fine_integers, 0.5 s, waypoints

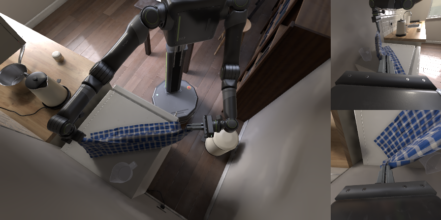R 523 -710 249, -1 -8 -100, 62 78 -7, 2. L 600 -151 245, -26 -95 -16, -93 29 -21, 2. Camera 836 -354 1103, -38 11 -92, 25 97 1
52347,-70986,24906,10209,29485,-1297,242,60038,-15143,24457,9715,-16000,10955,196

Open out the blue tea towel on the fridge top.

52354,-71006,19790,10203,29496,-1337,0,60079,-15082,19376,9733,-16005,10968,28
